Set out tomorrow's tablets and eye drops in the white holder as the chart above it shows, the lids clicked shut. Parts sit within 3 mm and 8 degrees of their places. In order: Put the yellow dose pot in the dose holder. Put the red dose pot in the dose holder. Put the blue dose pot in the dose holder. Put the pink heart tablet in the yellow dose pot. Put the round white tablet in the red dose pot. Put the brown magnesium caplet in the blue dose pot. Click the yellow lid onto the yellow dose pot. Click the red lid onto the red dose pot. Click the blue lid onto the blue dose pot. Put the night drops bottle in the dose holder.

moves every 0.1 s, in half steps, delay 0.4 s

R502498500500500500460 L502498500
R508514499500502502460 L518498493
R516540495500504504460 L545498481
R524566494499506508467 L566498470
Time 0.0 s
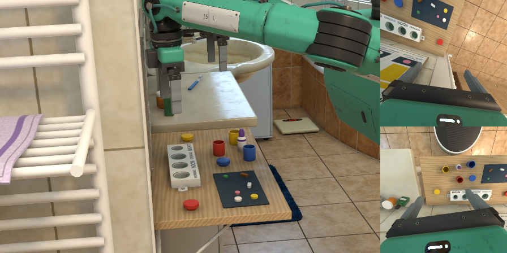C519 R515605684499600500521500402110e538565773 L484598570500600500521500402110e562555520

R531586492499508510500 L576496465
R533598492499510510500e496528506 L580498465e557504450
R533602492497510512500e492528501 L580498465e561504452
R527602492497508512500e486534497 L580498465e561508454
R520600495497508510500e482538493 L580498465e561512456
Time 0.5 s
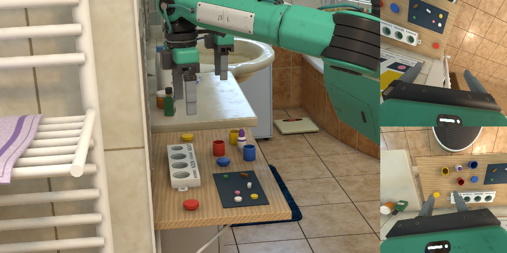C519 R519618683494600500517501401050e538570775 L496597565500600499521500402110e571556511

R514586497499508508500 L580498465e563514458
R508564499499506508500 L580498465e565516460
R504540500500504506500 L580498465e564518464
R502518500 L580498467
R502506500 L580498467
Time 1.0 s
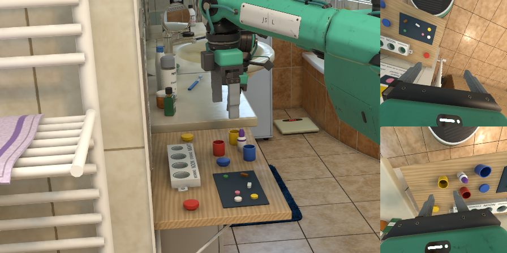C519 R524645681485599499509500400050e534578774 L517597556499600500521500402110e589558498

L580498467
L576498467
L572498469
L558498476
L537498486
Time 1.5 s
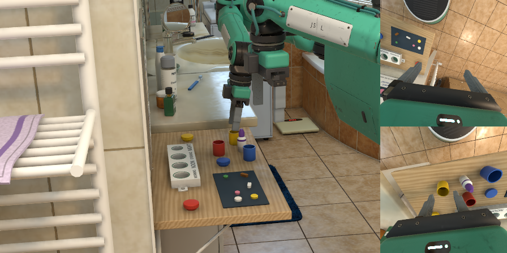C519 R525651681483599499507500400050e533581773 L538598547499600500521500402110e608565489

L520498493
L510498499
L506500500
L504498500
hold
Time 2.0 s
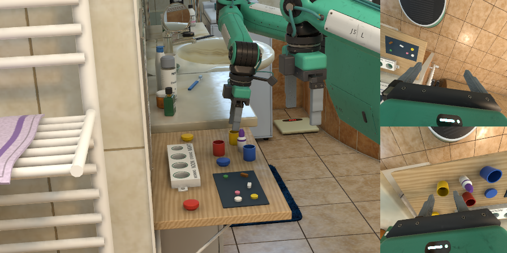C519 R525650681483598499507500400050e533581773 L551597541500600500521500402110e619570485

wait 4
R502498502 L504498502
hold
hold
R504500502
R504516502
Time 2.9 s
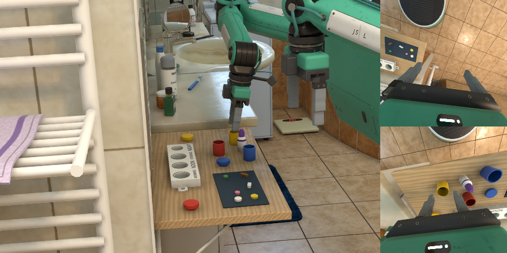C519 R525650681483599499507500400050e533581773 L551597541500600500521500402110e620571485

R502532502498500500500
R502532502
R502524502500500500491
R502512500
R502506500
hold
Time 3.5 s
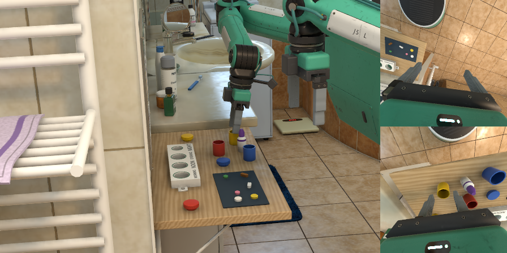C519 R525655681483599499507500400050e533584774 L551597541500600500521500402110e620571485

hold
R502498500500500502490
hold
R500494500
R498474498
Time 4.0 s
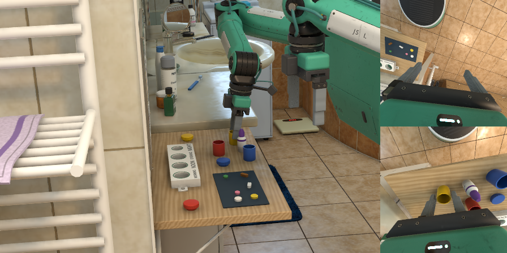C519 R525658681483599499507500400041e532585773 L551597541500600500521500402110e620571485

R495452490498500500496
R484442469
R467446446e460462443
R455466425e443466420
R449486415e440478408
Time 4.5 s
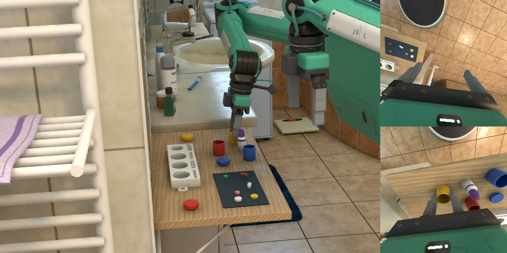C519 R524654681482598499507500400034e532582773 L551597541500600500522500402110e620571485

R450496413500500500500e444488410
R449496413e450492409 Le500494502
R449498413
R447498412
R447498412
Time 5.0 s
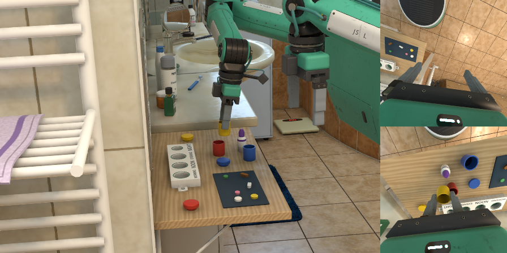C519 R514645663483599499507500400034e519575753 L551598541500600500521500402110e620571485

R447498412
R447498412
R447500414
R451504421e485506417
R458508431
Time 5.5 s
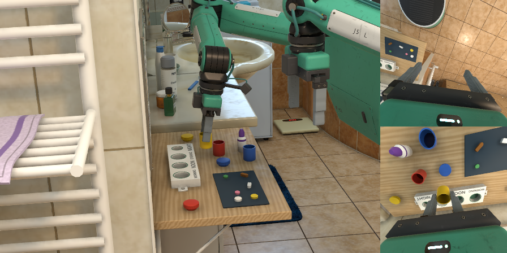C519 R500645639483599499507500400034e509575730 L551597541500600499521499402110e620570485

R471516452
R484522475
R492518494
R498508500
R500502502
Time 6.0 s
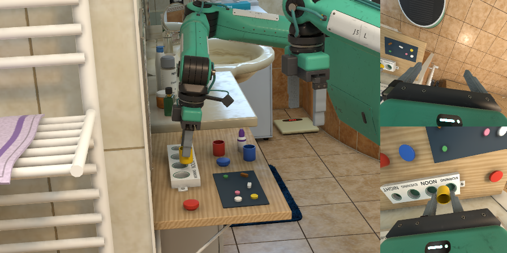C519 R488646618483599499507500400034e505577709 L551598541500600500522500402110e620570485

hold
hold
hold
hold
hold
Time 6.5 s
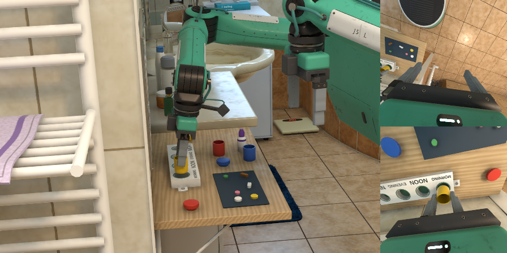C519 R486649615482598499507500400034e505579708 L551597541500600500521500402110e620570485

hold
R502496504
hold
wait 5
R502504500
R502510498
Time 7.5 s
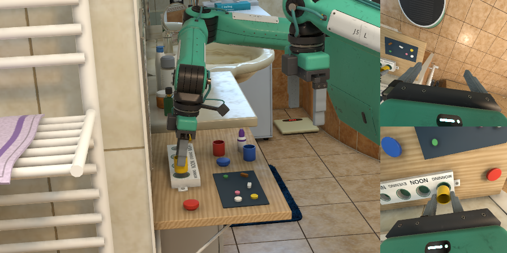C519 R486649615482598499507500400034e505579708 L551597541500600500521500402110e620570485

R502514500
R502516502
R502522502
R502524502
R502516502
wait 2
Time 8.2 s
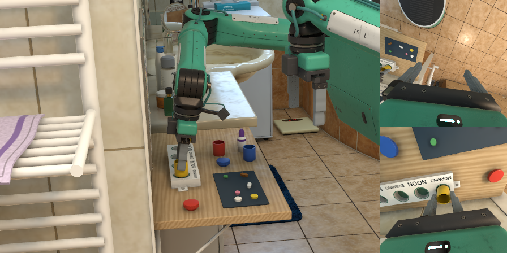C519 R486653615482598499507500400034e505581707 L551597541500600500522500402110e620570485

R502498504500502500511
hold
hold
hold
R502494502
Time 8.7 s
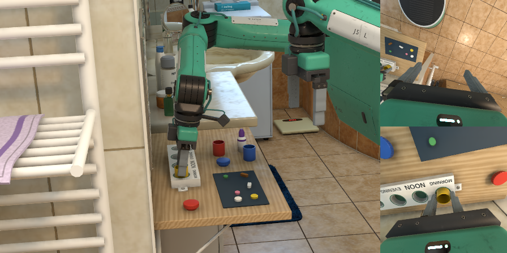C519 R486656615482598499507500400034e504582707 L551597541500600500521500402110e620570485

R504476506
R511456519
R527458548
R545474577
R554488596
R558496600500500498504e520488591
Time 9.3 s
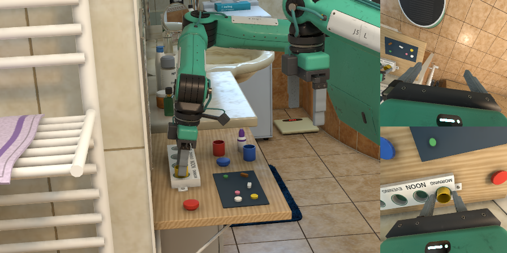C519 R486653616482598499506500400045e505580709 L551598541500600500522500402110e620570485

R558498600
R558498598
R556500596
R552502590
R542506571
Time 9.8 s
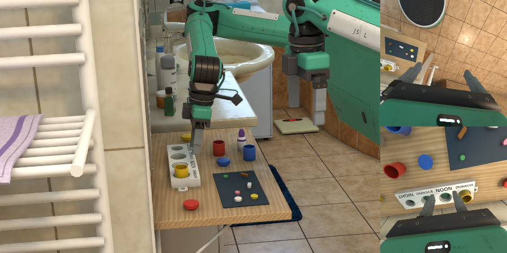C519 R498648637483598498506499400049e510576733 L551597541500600500521500402110e620570485

R529510548
R514510525
R505508510
hold
hold
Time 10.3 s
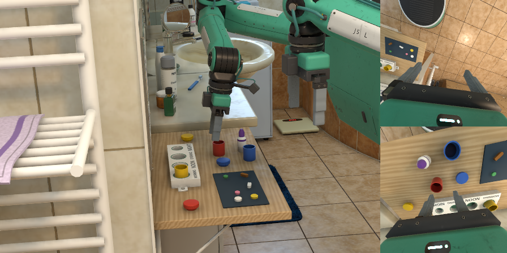C519 R511649659483598498506499400049e518578752 L552597541500600500522500402110e620570485

hold
hold
hold
hold
hold
R502500500
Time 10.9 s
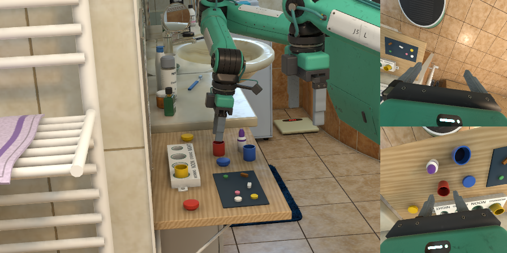C519 R512650661483599499506500400049e518578753 L551597541500600500521500402110e620570485

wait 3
R504516500
R504532500500500502500e494510494
R504532500
R502522500500500500491
R502514502
R500506502
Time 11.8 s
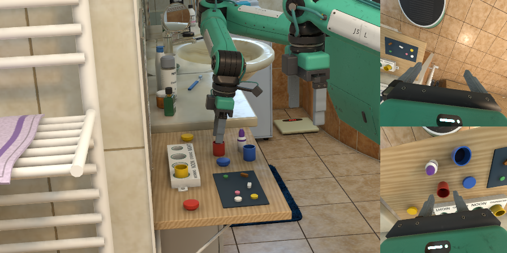C519 R512654661483598499506500400049e517580752 L551597541500600500522500402110e620570485

hold
hold
R502498500500500500490
hold
R500496500
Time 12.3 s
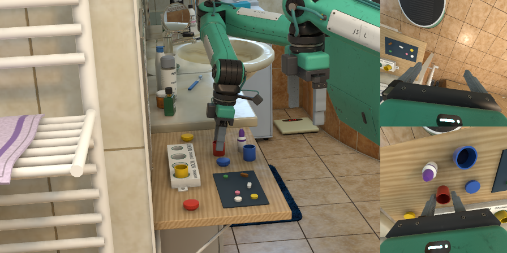C519 R512658661483599499506500400040e517581752 L551597541500600500521500402110e620570485

R494478494
R483458483
R463456460
R444466438
R431478425
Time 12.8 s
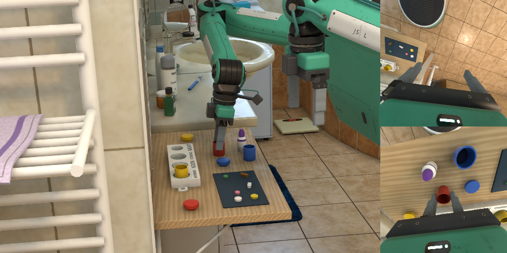C519 R511656660483599499506500400034e517580751 L551597541500600500522500402110e620570485

R429486423e471492424
R433492426
R436494434
R451500449
R466504466
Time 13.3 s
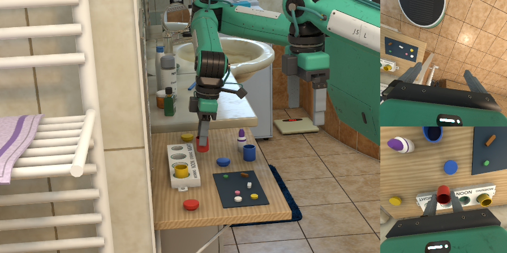C519 R496648644484599499506500400034e511577736 L551597541500600500521500402110e620570485

R483506483
R494506496
hold
hold
hold
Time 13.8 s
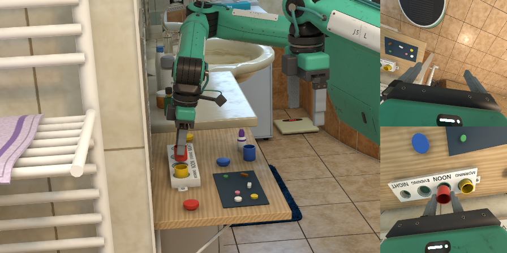C519 R485648631483599499506500400034e507578723 L551598541500600500521500402110e620570485

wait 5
R502498504
hold
hold
hold
R502506502
R502514504
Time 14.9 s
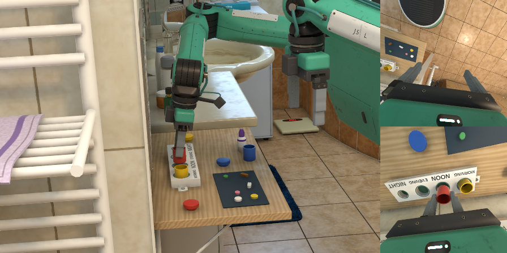C519 R485649631483599499506500400034e507578723 L551597541500600500522500402110e620570485

R502518504
R502516502
R502520502
R502524502
R502518502
hold
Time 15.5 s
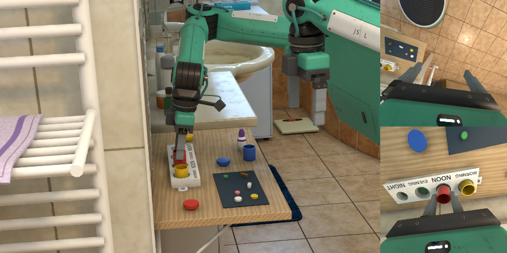C519 R485652631483599499506500400034e506580723 L551597541500600500522500402110e620570485

hold
R502500502498500500511
hold
hold
hold
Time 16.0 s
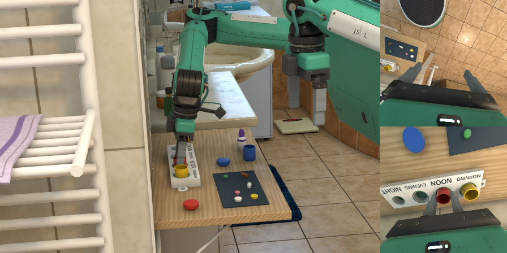C519 R485656631483598499506500400034e506582722 L551597541500600500521500402110e620570485

R504484504
R510462507
R531456514
R567468524e509474521
R592480534e512474533
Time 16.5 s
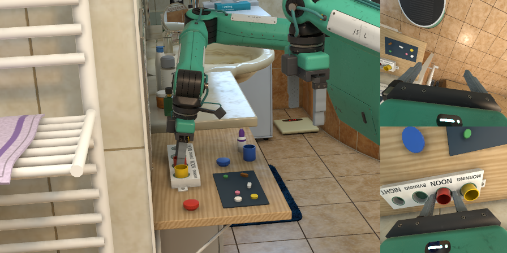C519 R485656631483599499506500400045e506582723 L551597541500600500521500402110e620570485

R602490539
R604496541500502500504
R604498541
R602498541
R598500538
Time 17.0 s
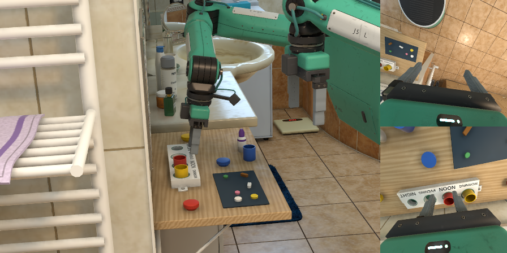C519 R500648637482598498506499400045e509576730 L552597541500600500521500402110e620570485

R582504531e504494504
R561508522
R537510514
R518508507
R506506504
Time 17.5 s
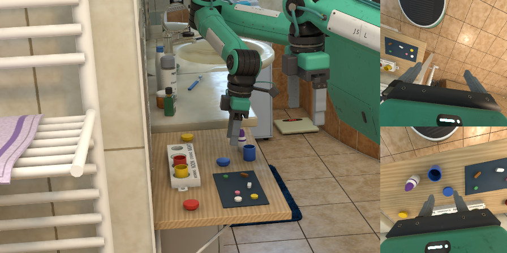C519 R526648647482598498506499400049e511574735 L551597541500600500522500402110e620570485

hold
hold
hold
hold
hold
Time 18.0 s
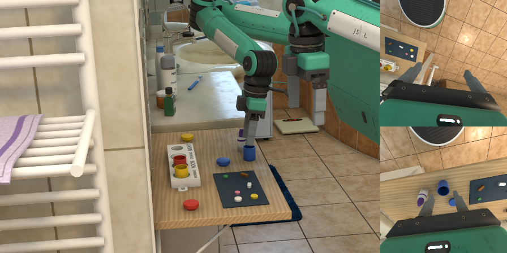C519 R532651649482598499505500400049e511575735 L551597541500600500521500402110e620570485

R504516500
R504532500502498500500
R504532500
R502522502500500500491
R502512502
R502506502
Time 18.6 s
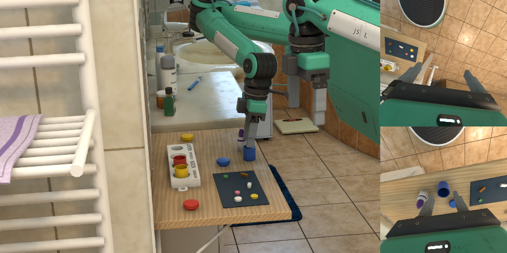C519 R533654649483598499506500400049e510577734 L551597541500600500521500402110e620570485

hold
hold
R502500502500500500490
hold
R500496502
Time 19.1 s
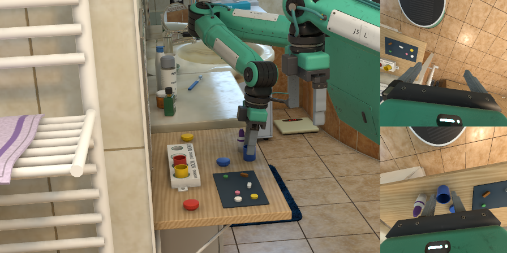C519 R533658649483598499506500400040e509580733 L551597541500600500521500402110e620570485

R492478501
R476460500
R448458501
R422468501e512484527
R404480500e511490523
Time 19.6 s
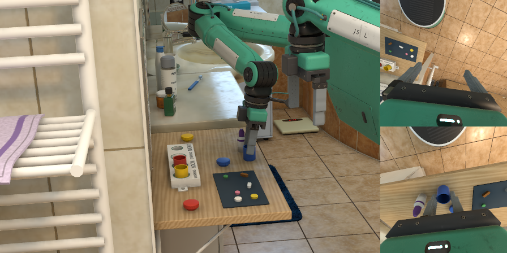C519 R532656649483599499506500400034e510579734 L551597541500600500522500402110e620570485

R396488497
R396490497
R398490499
R404494500
R414496498e495504490
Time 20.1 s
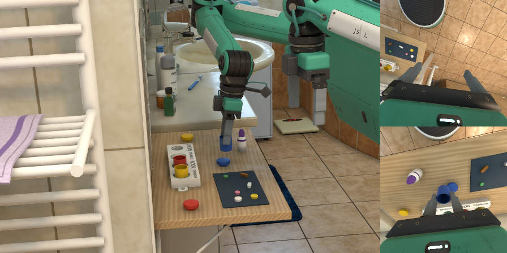C519 R511649648483599499506500400034e512575740 L551598541500600500522500402110e620570485

R434502500e495502488
R456506499
R480508501
R494506502
hold
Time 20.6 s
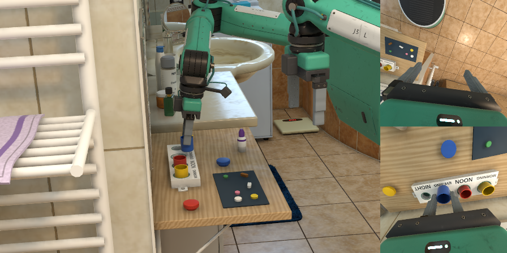C519 R487648647483599499506500400034e512577739 L551597541500600500521500402110e620570485

hold
hold
hold
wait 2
R502504502
R502510502
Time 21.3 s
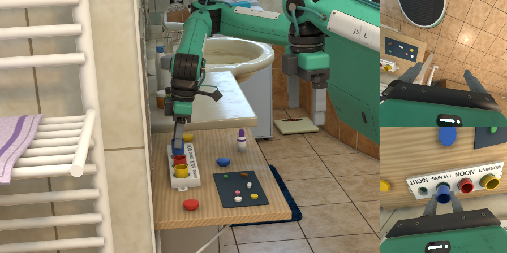C519 R484649647483598499506500400034e511578738 L551597541500600500522500402110e620570485

R502514502
R502516502
R502522500
R504526500
R502516502
R502504502
hold
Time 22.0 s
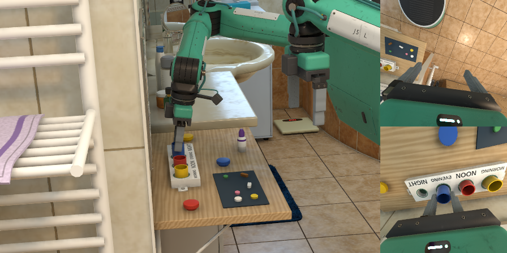C519 R484653647483598499506500400034e511580737 L551597541500600500522500402110e620570485

hold
R502500502500500500511
hold
hold
hold
R504484498
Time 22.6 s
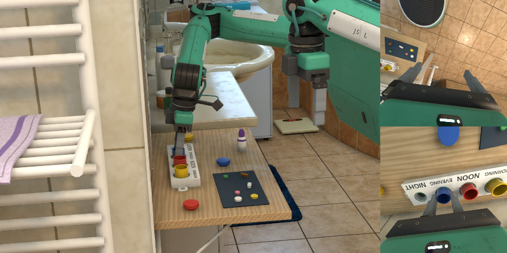C519 R484656647482598499506500400034e510581737 L551597541500600500521500402110e620570485

R509460491
R522450469
R542464439
R555484417500500498500e481484425
R560500408500500496500
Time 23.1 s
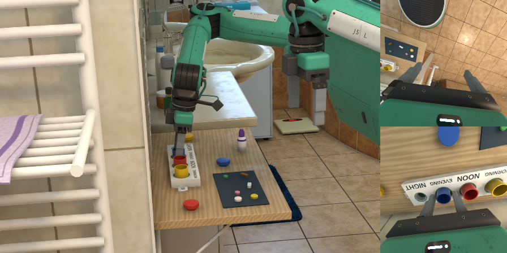C519 R484654647483598499506500400045e510579737 L551597541500600500522500402110e620570485

R560508408500500496479
R562512408
R562510408498500498500
R562510408
R562512410498500498500
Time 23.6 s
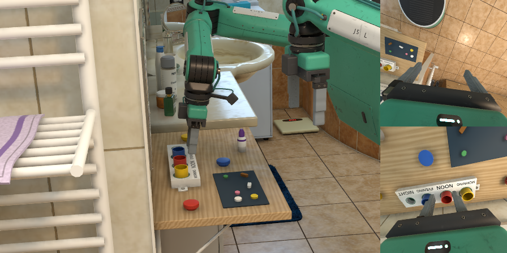C519 R496648628484599500506501400045e506576717 L551597541500600500522500402110e620570485

R560512414500500498500e506508404
R551512427e509508416
R537514448498500498500e508512442
R522514471
R509510491
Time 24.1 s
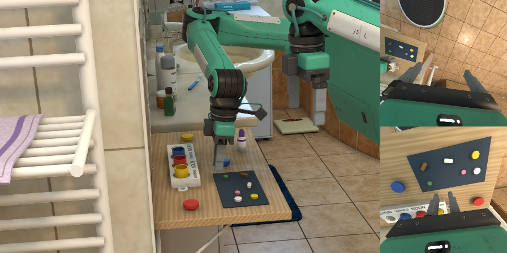C519 R513652603486599500506500400024e506579691 L551597541500600500521500402110e620570485

R504506498
hold
hold
hold
hold
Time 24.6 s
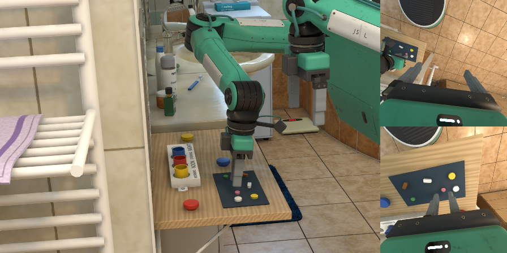C519 R519656592488599499506500400024e507581682 L551597541500600500521500402110e620570485

hold
R504514504
R506528502500498500500
R506528502
R502518502500500500497
R502510502500500500496
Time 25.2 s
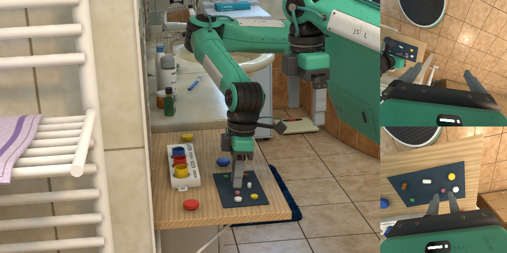C519 R519656592487599499506500400024e507582682 L551597541500600500522500402110e620570485

hold
R502500502500500500497
hold
R502498502500500500497
hold
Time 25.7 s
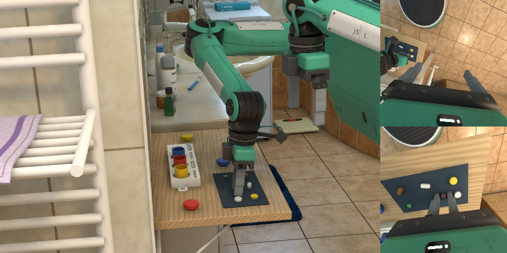C519 R520662592488599499506500400020e507584681 L551597541500600500522500402110e620570485

R502498502500500500497
hold
hold
R500494504
R491474509
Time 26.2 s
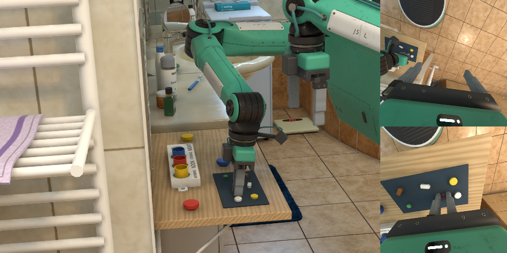C519 R520662592488599500506500400012e507584681 L551597541500600500521500402110e620570485

R479454517498500500496
R454450535498500500509
R429460552500500500500
R414470561
R410476562
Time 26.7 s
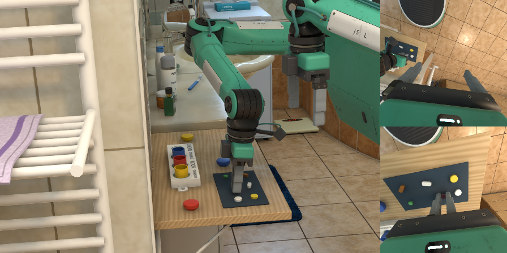C519 R518657594488599499506500400012e506582684 L551597541500600500521500402110e620570485

R414480563
R420486557
R439498544
R460508531
R481510517
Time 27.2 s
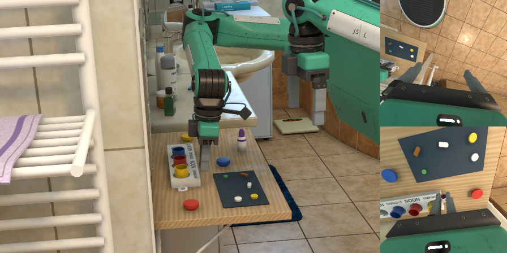C519 R496649609488599499506500400013e505579701 L551597541500600500522500402110e620570485

R493506508
R500502502
hold
hold
hold
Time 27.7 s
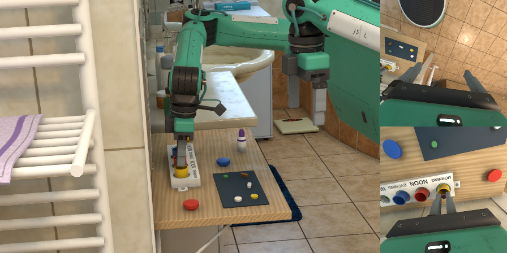C519 R486651615488599499506500400013e505581707 L551597541500600500522500402110e620570485

hold
R504502502
R504504502500500500510
R504502502500500500508
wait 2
R502496500
R510486493
